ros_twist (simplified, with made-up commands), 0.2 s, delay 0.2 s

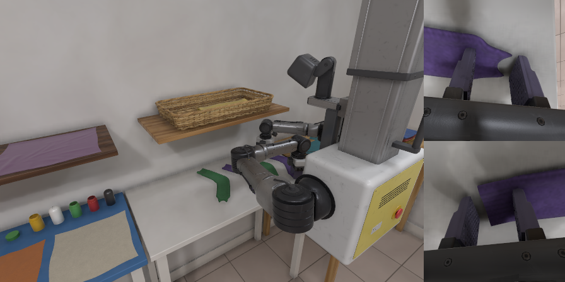R 637 -232 16, 0 0 -100, -92 -39 0, 42. L 372 -203 15, 1 0 -100, -84 54 -1, 43. Base. Camera -268 648 664, 79 -45 -41, -51 -86 -4

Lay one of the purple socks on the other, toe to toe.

right_twist: {linear: {x: -0.022, y: -0.011, z: -0.001}, angular: {x: 0.00, y: 0.00, z: 0.00}}
right_gripper: {position: 0.000}
left_twist: {linear: {x: 0.021, y: -0.012, z: 0.001}, angular: {x: 0.03, y: 0.02, z: 0.00}}
left_gripper: {position: 0.027}
cmd_vel: {linear: {x: 0.000, y: 0.000}, angular: {z: 0.00}}
